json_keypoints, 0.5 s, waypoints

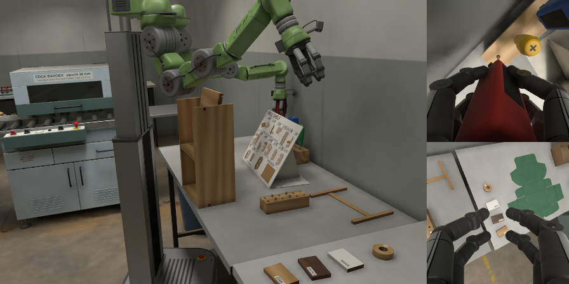R 578 -545 523, 41 -29 -87, 2 -95 33, 21, tips 19 -19 147, 18 19 147, -18 19 147, -18 -18 147. L 589 416 213, 0 2 -100, -37 -93 -1, 21, tips 20 17 144, 18 -20 145, -18 -16 144, -18 16 144. Base. Camera 378 -1575 640, -8 96 -28, 100 7 -4
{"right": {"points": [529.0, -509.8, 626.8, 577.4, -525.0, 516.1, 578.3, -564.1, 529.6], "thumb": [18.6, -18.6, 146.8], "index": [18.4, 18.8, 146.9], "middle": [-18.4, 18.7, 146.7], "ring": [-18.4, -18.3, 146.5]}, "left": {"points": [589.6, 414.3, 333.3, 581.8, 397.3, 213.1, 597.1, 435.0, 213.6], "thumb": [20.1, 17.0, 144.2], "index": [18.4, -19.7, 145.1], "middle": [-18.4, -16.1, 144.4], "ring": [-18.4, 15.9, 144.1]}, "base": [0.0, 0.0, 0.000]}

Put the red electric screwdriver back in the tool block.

{"right": {"points": [528.6, -510.8, 627.1, 577.0, -525.8, 516.4, 577.9, -565.0, 529.8]}, "left": {"points": [591.0, 413.1, 309.1, 583.6, 403.2, 189.0, 593.4, 427.2, 189.2], "thumb": [17.9, -15.8, 124.3], "index": [18.4, 28.4, 111.1], "middle": [-18.4, 27.9, 112.4], "ring": [-16.4, -28.1, 112.1]}, "base": [-0.1, -0.2, 0.000]}
